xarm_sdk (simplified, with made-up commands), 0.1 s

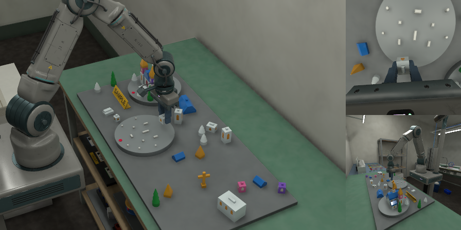R 524 24 919, 1 0 -100, -17 99 0, 25. Base. Camera -89 -1307 2052, 35 71 -61, 90 -44 0
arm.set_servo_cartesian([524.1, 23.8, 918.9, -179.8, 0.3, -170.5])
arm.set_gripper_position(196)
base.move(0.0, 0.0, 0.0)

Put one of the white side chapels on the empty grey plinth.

arm.set_servo_cartesian([497.9, 67.3, 915.5, -180.0, -0.2, -175.5])
arm.set_gripper_position(3)
base.move(0.1, 0.0, 0.0)
